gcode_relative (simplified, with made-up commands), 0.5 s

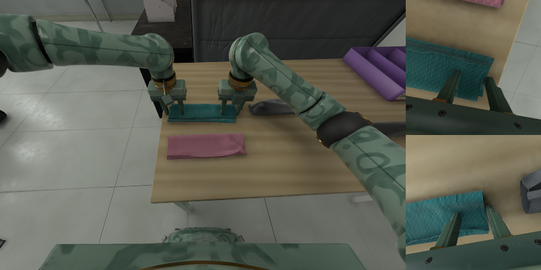R 574 -103 15, 0 5 -100, 0 -100 -5, 46. L 575 106 14, 1 -3 -100, -1 100 -3, 46. Base. Head 0 57. Camera 220 0 400, 54 0 -84, 0 -100 0

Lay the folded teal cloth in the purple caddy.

T1 G91 G1 X0.3 Y2.3 Z-3.3 A0.0 B0.0 C0.0 S33.8
T2 G91 G1 X0.0 Y-2.0 Z-2.4 A-0.1 B-0.2 C-0.3 S37.7
